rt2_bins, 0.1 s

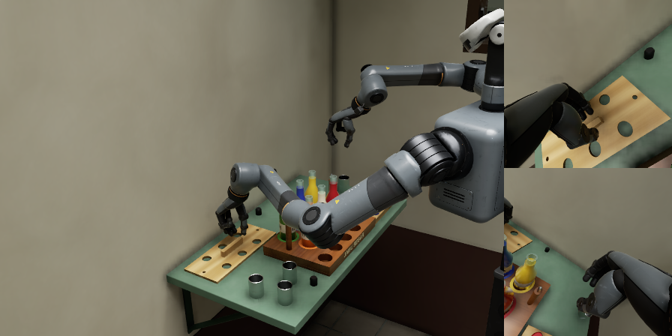R 592 -45 258, 3 0 -100, 97 22 3, 32, tips 17 23 123, 26 71 125, 6 71 124, -13 40 66. L 643 367 61, -24 -7 -97, -93 -27 25, 26, tips 17 -26 123, 25 -69 125, 6 -68 124, -13 -40 67. Base. Camera -596 1237 960, 73 -55 -41, -62 -78 -5

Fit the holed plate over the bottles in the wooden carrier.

0 131 110 129 128 130 133 170 128 128 128 128 128 128 128 128 128 128 128 128 128 128 128 128 128 128 185 128 128 128 128 128 128 128 128 128 128 128 128 128 128 128
